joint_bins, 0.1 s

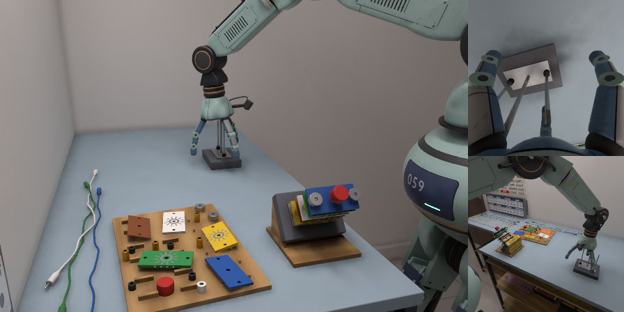R joints 43 61 66 0 57 -88, 432 -433 57, -11 4 -99, 70 71 -5, 142, tips 0 -82 147, 70 40 147, -70 40 147. Torso joints 320. Base. Camera 708 654 405, -26 -91 -32, -96 28 0

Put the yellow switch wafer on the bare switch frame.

128 123 129 128 132 128 220 128 128 128 128 128 128 129 128 128 128 128 128 128
